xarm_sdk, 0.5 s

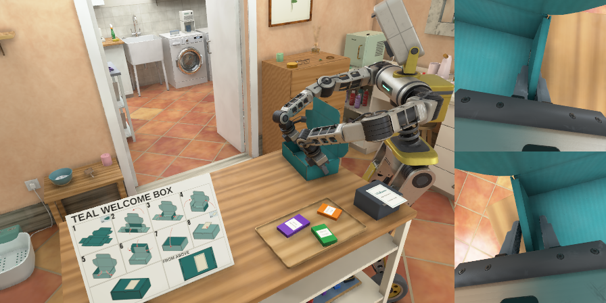R 459 -33 33, -50 -18 -85, -34 94 0, 32. L 384 190 33, -47 -18 -87, -35 94 0, 9. Base. Camera 681 1349 800, 9 -86 -49, -100 -7 -6
right.set_servo_cartesian([458.6, -33.5, 33.4, 179.9, -32.0, -159.9])
right.set_gripper_position(247)
left.set_servo_cartesian([383.9, 189.6, 32.7, -179.8, -29.9, -159.5])
left.set_gripper_position(68)
base.move(0.0, 0.0, 0.0)

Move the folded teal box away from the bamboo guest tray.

right.set_servo_cartesian([455.5, -35.3, 29.5, 180.0, -34.1, -160.7])
right.set_gripper_position(246)
left.set_servo_cartesian([384.0, 189.6, 31.8, -179.8, -29.9, -159.5])
left.set_gripper_position(224)
